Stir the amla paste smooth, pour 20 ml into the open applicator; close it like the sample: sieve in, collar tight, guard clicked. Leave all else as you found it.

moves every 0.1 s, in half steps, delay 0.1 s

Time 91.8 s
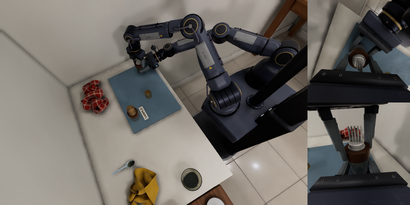C564 R455710414411529465464500593051e582670437 L458700415500600500575500433059e532623396

L504498500500612498500
L504498500502612498500e486490482
L504498500502612500500
L504498498500612500500
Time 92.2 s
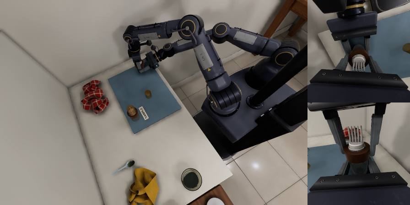C564 R455710414411529465464500593051e582670437 L458701415500600500503500400059e530619392

L504498498500614500500
L504498500500612498500
L504498498500612498500e484494480
L504498498500614498500
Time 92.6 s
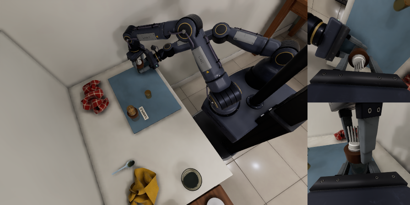C564 R455710413411529465464500593051e582670437 L458701415500600500429500430059e527616387

L504498498500612498500
L504498498500610500500
L504498498500612500500e484496480
L504500498500614498500
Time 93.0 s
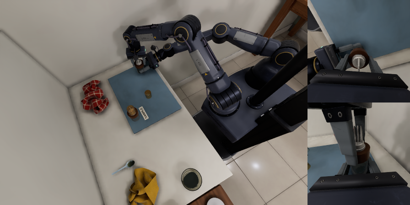C564 R455710413411529465464500593051e582670437 L458701415500600500400500505059e523614382

L504498498500606498500
L504498498500600500500
L502498498500576500500
L502498498500544500500
